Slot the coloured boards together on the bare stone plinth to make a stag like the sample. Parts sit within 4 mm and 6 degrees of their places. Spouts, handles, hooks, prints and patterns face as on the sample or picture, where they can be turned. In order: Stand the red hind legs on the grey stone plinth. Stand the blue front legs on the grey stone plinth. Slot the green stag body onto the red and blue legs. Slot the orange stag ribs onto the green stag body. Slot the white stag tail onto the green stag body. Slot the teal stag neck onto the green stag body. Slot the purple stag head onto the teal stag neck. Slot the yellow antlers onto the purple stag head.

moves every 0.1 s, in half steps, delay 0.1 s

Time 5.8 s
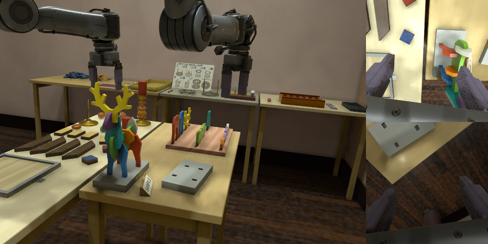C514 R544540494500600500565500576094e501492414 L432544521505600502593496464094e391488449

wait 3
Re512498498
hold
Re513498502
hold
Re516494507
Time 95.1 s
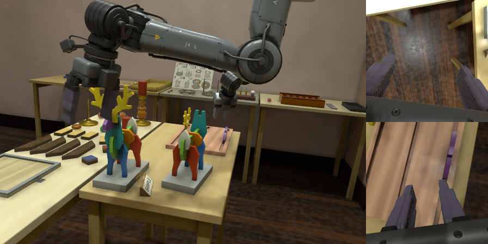C514 R547581588494583555599500510036e590477610 L449545410478598504554508584094e541507420

R537540577498536500500
R536544575500534500500
R537544564500530500500
R523536547500522502500
R513528528500512502500
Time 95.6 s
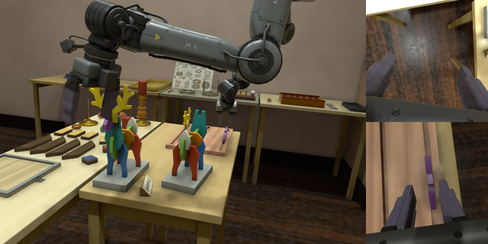C514 R558593607511584554598500480036e609480601 L449545410478598504554508584094e541507421

R504518511500506500500
R501508504
hold
hold
R500506498
R500514498
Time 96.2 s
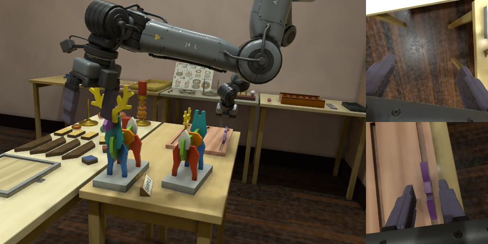C514 R559596609513584553597500476036e610483598 L449545411478598504554508584094e541507421

R500524500
R498532500
R498534500
R500532498498500502500
R500524500
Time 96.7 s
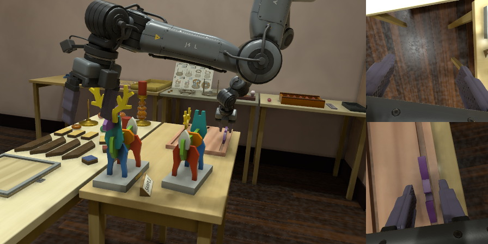C514 R559603609513583553597500476036e606487596 L449545411478598504554508584094e541507421

R500514500500500500500
R500506500
hold
hold
hold
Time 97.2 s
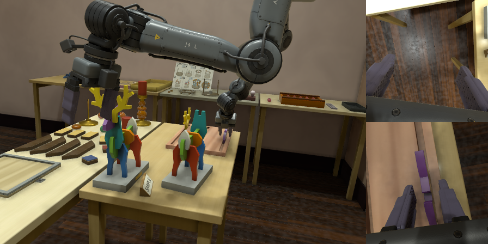C514 R559607609513584553597500476036e604488594 L449545411478598504554508584094e541507421

R500500500500500500464
hold
hold
hold
hold
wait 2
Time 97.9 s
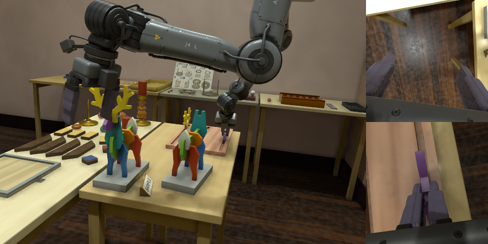C514 R559607609513584553597500476011e604488594 L449545411478598504554508584094e541507421

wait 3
R500492500
R500482500
R500466500
R500454498500498500500
R495446493500492500500
